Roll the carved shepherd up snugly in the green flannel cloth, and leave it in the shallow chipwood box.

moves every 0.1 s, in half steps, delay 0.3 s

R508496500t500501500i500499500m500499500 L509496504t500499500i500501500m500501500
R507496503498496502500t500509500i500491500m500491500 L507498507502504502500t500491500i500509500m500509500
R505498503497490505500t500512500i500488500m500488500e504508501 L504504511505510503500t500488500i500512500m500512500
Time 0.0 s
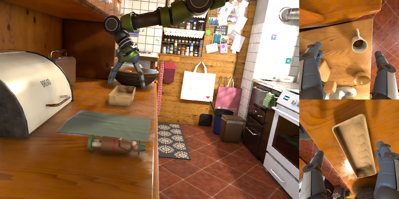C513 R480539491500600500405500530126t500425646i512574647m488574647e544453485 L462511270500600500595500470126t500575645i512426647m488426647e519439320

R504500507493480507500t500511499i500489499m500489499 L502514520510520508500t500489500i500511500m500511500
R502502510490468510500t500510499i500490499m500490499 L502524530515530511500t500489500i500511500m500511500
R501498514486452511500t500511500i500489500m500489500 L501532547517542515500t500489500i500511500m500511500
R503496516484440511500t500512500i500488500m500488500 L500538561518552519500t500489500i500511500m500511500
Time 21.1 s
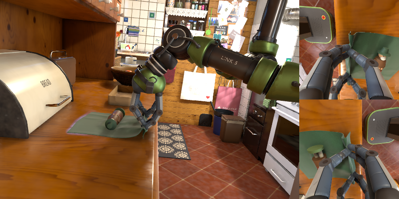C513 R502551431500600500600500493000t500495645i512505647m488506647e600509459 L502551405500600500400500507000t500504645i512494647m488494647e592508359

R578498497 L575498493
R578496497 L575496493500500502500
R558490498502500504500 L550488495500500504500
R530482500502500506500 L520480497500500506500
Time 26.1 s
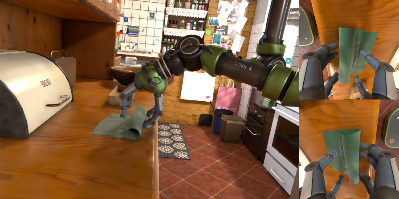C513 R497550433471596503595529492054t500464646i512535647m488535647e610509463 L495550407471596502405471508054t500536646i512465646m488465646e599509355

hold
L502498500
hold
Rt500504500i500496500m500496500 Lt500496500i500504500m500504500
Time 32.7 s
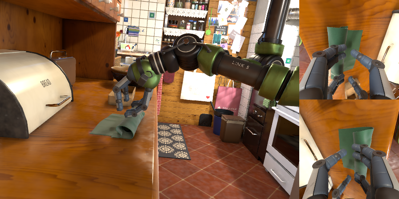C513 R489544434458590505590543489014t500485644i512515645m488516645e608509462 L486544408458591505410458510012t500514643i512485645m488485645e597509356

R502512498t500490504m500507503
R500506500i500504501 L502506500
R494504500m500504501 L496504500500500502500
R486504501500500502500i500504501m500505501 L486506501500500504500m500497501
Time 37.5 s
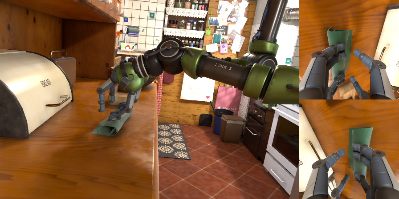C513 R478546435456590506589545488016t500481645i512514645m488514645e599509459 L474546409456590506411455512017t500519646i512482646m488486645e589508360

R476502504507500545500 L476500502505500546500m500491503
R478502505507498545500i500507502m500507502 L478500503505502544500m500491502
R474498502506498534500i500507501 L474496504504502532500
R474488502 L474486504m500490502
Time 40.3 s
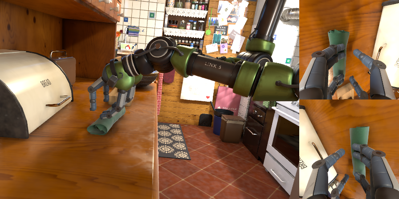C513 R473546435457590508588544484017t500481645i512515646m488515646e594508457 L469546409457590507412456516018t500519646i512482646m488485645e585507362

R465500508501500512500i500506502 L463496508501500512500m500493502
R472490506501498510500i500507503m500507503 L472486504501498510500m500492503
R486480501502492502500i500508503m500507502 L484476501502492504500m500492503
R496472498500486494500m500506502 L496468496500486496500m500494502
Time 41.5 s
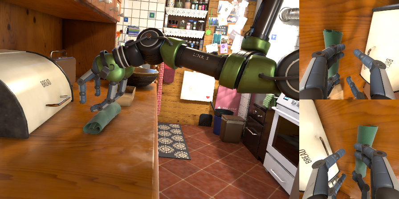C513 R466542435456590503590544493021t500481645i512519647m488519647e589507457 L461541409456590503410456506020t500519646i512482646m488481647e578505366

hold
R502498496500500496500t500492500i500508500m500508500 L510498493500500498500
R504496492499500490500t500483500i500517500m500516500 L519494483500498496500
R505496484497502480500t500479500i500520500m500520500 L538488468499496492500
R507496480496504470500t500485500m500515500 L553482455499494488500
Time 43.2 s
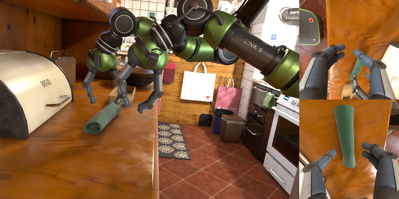C513 R470542424516599497597484484064t500459646i512540646m488540647e561495448 L495531380482598500402482496020t500519646i512482646m488482647e600509353

R502538502
R502526502
hold
R502504500
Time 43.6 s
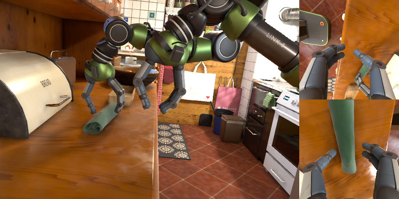C513 R470550423520598497596479484064t500459646i512540646m488540647e559494447 L506528371490599500401490492020t500519646i512482646m488482647e605509352

R502500500
hold
hold
R502490500
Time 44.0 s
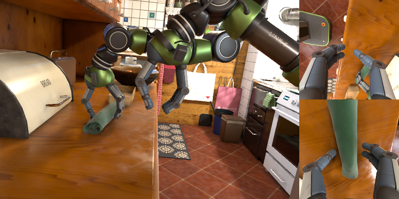C513 R470553423520598497596479484064t500459646i512540646m488540647e559494447 L507528371491600499401491492020t500519646i512482646m488482647e606509351

R502480500
R502464502
R504452504
R503446512
R507448520500502498500 L504498500
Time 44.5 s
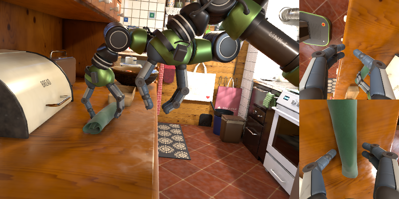C513 R470552423520598497597480484064t500459646i512540646m488540647e559494447 L507528371491600499401491492020t500519646i512482646m488482647e606509351

R508464533
R509482541
R508504539500502500500
R508520531
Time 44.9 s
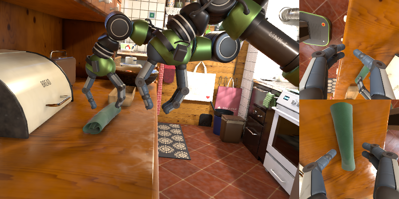C513 R470544425520598497597480483064t500459646i512540646m488540647e559494448 L507528371491600499401491492020t500519646i512482646m488482647e606509351

R505534518
R503542510
R502544502
R502540500
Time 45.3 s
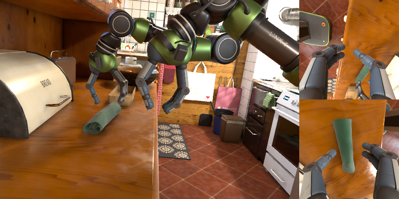C513 R472543431521598496596479482064t500459646i512540646m488540647e561495450 L507528371491600499401491492020t500519646i512482646m488482647e606509351

R502530500
R502520500
hold
R502504500
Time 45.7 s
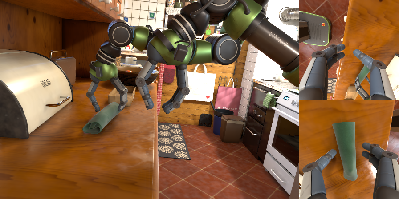C513 R472551432521598496596479482064t500459646i512540646m488540647e561496451 L507528371491600499401491492020t500519646i512482646m488482647e606509351

hold
hold
hold
Rt500504500i500496500m500496500
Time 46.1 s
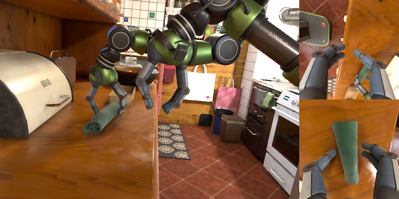C513 R472554432521598496596479482064t500459646i512540646m488540647e561496451 L507528371491600499401491492020t500519646i512482646m488482647e606509351

Rt500512500i500488500m500488500
Rt500512500i500488500m500488500
Rt500508500i500493500m500493500
Rt500509498i500493499m500493499
Rt500504500i500497500m500496500
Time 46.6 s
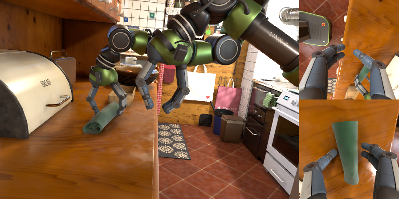C513 R472554432521598496596479482056t500463646i512536646m488536647e561496451 L507528371491600499401491492020t500519646i512482646m488482647e606509351

Rt500509498i500493499m500493499
Rt500521493i500484496m500484495
R502496500t500530487i500477493m500476492
R502490500t500528489i500479494m500478493
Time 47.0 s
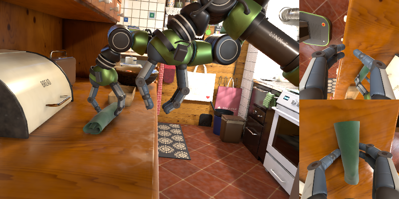C513 R472554432521598496596479482040t500471645i512529646m488528647e561496451 L507528371491600499401491492020t500519646i512482646m488482647e606509351

R502482500t500526490i500480494m500479493
R502466500t500523492i500481495m500480495
R502452502
R502440502500500502500m500480494
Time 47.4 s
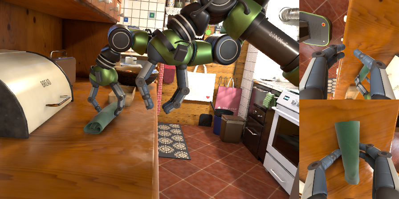C513 R472553432521598496596479482038t500473645i512528646m488528647e561496451 L507528371491600499401491492020t500519646i512482646m488482647e606509351

R502434502500500504500
R502434504501496512500
R501438508503492522500i500482495
R501448514504488536500
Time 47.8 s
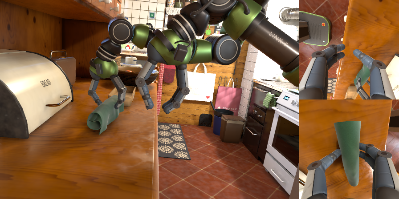C513 R472546432520598496596480482039t500473645i512528646m488528647e561496451 L507528371491600499401491492020t500519646i512482646m488482647e606509351

R499456518505486544500
R501464520505484548500
R499468518505486546500
R499476514504488536500
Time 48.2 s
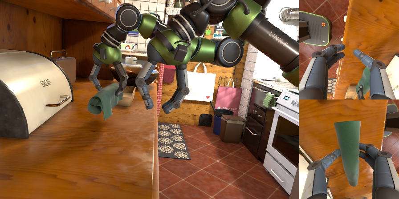C513 R471536433509600498599491485039t500473645i512528646m488528647e566498452 L507528371491600499401491492020t500519646i512482646m488482647e606509351

R499482510502492526500
hold
Rm500481494
hold
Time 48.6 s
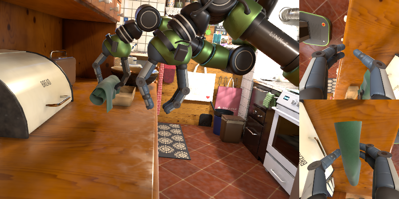C513 R470530436482598501598518494039t500473645i512528646m488528647e578504455 L507528371491600499401491492020t500519646i512482646m488482647e606509351

hold
hold
B500497500
B500489500
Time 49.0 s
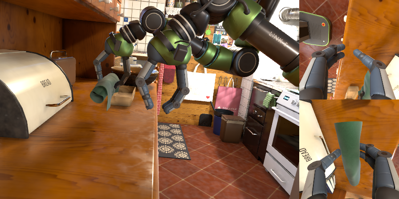C513 R470529437476597501597524496039t500473645i512528646m488529647e580505455 L507528371491600499401491492020t500519646i512482646m488482647e606509351

B500477500
B500465499
B500454499
B500445499
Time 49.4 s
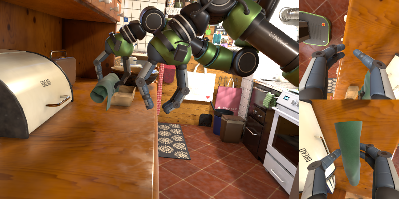C513 R470529438476597501597524496039t500473645i512528646m488528647e581505457 L507528371491600500401491492020t500519646i512482646m488482647e606509353

B500438499
B500435499
B500434499
R502498498 B500436499
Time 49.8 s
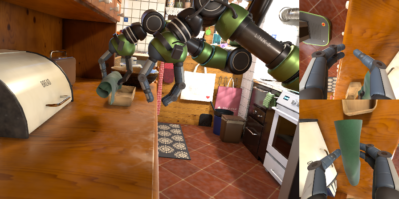C513 R471529456476597501597524496039t500473645i512528646m488528647e581505475 L508528390491600499401491492020t500519646i512482646m488482647e606509370

B500440499
B500447499
Rm500480494 B500455499
B500465500
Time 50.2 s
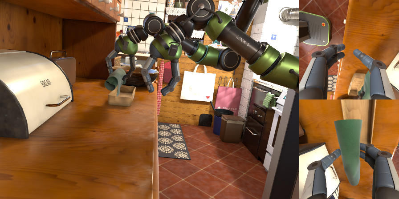C513 R472529484476597501597524496039t500473645i512528646m488528647e583505502 L509528417491600499401491493020t500519646i512482646m488482647e608509398

B500477500
B500490500
hold
hold
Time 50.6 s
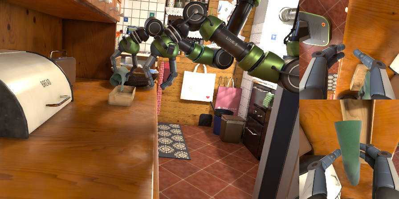C513 R473529505476597501597524495039t500473645i512528646m488528647e584505521 L510528438491600499401491493020t500519646i512482646m488482647e608509417

hold
hold
L502498506
hold
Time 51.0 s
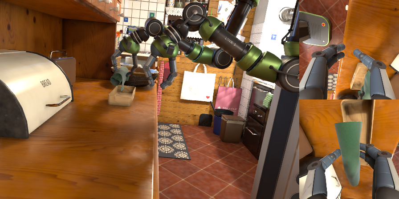C513 R473529506476597501597524495039t500473645i512528646m488528647e584505524 L510528439491600499401491493020t500519646i512482646m488482647e609509419

hold
hold
hold
R501502512
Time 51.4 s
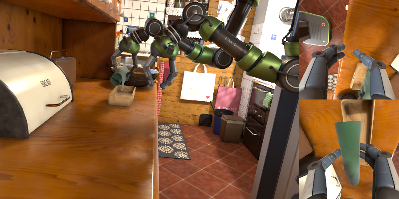C513 R473529506476597501597524495039t500473645i512528646m488528647e584505524 L510528440491600499401491493020t500519646i512482646m488482647e608509419

R498510528500498500500
R492524540
R484536539500498502500
R478548527
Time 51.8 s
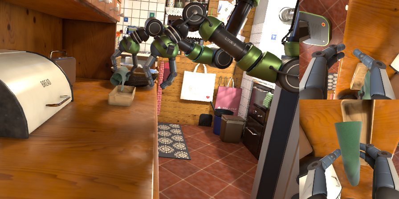C513 R473529506476597501597524495039t500473645i512528646m488528647e584505524 L510528439491600499401491493020t500519646i512482646m488482647e608509419

R479554515500498500500
R492550504500498494500
R506542500501500488500
R522532499499500480500
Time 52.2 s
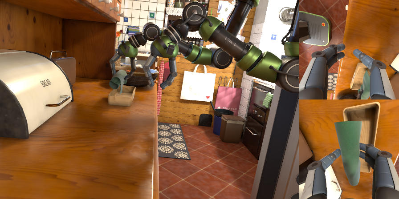C513 R470535513476597501597524496039t500473645i512528646m488528647e584505526 L510528439491600499401491493020t500519646i512482646m488482647e608509419

R530526500499500476500
R532524500500500472500
R528522500499500474500
R522522499499500476500
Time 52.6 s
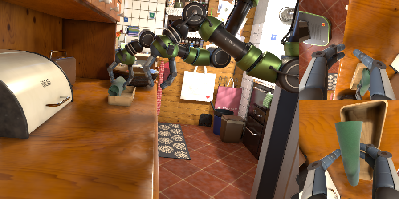C513 R470543513482598501598518497039t500473645i512528646m488528647e582504526 L510528439491600499401491493020t500519646i512482646m488482647e608509419

R518520499499500480500
R512518501
R506510500
R504506500
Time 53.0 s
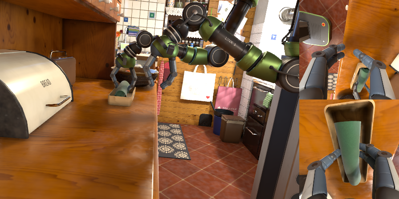C513 R475548513497600500600503497039t500473645i512528646m488528647e579503525 L510528439491600499401491493020t500519646i512482646m488482647e608509419

hold
hold
hold
Rt500521493i500484495m500483495
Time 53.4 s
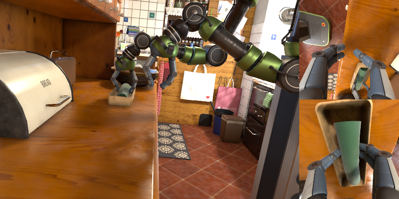C513 R476551513503600500600497497039t500473645i512528646m488528647e578503525 L510528439491600499401491493020t500519646i512482646m488482647e608509419

Rt500510497i500491498m500491498
Rt500499500i500501500m500500499
Rt500495501i500504501m500504500
R502498500500500500500t500494501i500504500
Ri500504500m500504500
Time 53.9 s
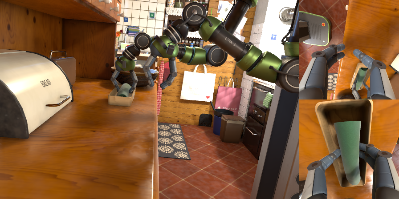C513 R476551513503600500600497497039t500472645i512528646m488528647e578503525 L510528439491600499401491493020t500519646i512482646m488482647e608509419

Ri500504500m500504500
Rt500496500i500504500
R502496500t500495500i500504500m500504500
R502492500i500504500
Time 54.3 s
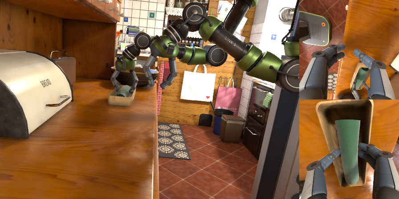C513 R477550513503600500600497497044t500469645i512530646m488530646e578503525 L510528439491600499401491493020t500519646i512482646m488482647e608509419

R502478500t500495500
R504462500m500503501
R508442500t500497500i500501500m500500501
R514426499t500501500i500498500m500498500
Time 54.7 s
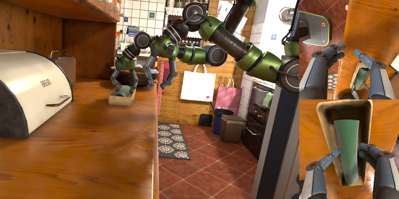C513 R477550513503600500600497497048t500467645i512532646m488532646e577503525 L510528439491600499401491493020t500519646i512482646m488482647e608509419

R520414499t500502500
R524410499
R524420499t500502500
R520440499
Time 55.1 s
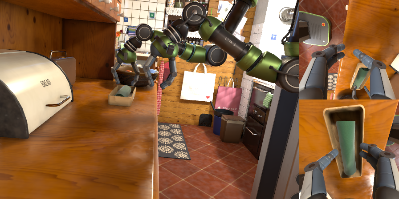C513 R478540513503600500600497497052t500465645i512533646m488533647e577503525 L510528439491600499401491493020t500519646i512482646m488482647e608509419

R512462499
R506480500
hold
hold
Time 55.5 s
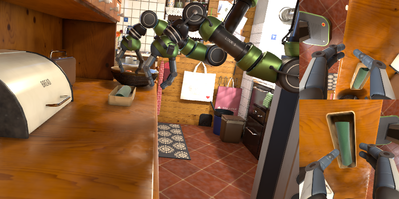C513 R481527513503600500600497497049t500467645i512532646m488532647e577502525 L510528439491600499401491493020t500519646i512482646m488482647e608509419

hold
hold
hold
hold
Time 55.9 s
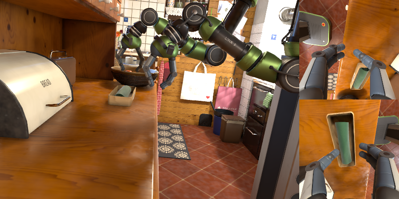C513 R481526513503600500600497497048t500467645i512532646m488532647e576502525 L510528439491600499401491493020t500519646i512482646m488482647e608509419

hold
hold
hold
hold
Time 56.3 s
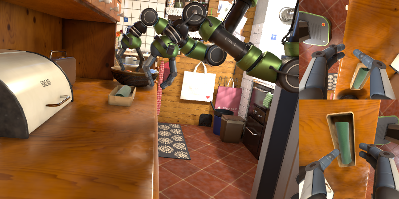C513 R482526513503600500600497497048t500467645i512532646m488532647e576502525 L510528439491600499401491493020t500519646i512482646m488482647e608509419

hold
hold
hold
hold
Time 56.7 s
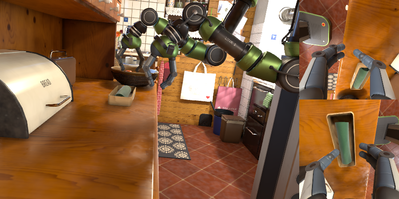C513 R481526513503600500600497497048t500467645i512532646m488532647e576502525 L510528439491600499401491493020t500519646i512482646m488482647e608509419

done
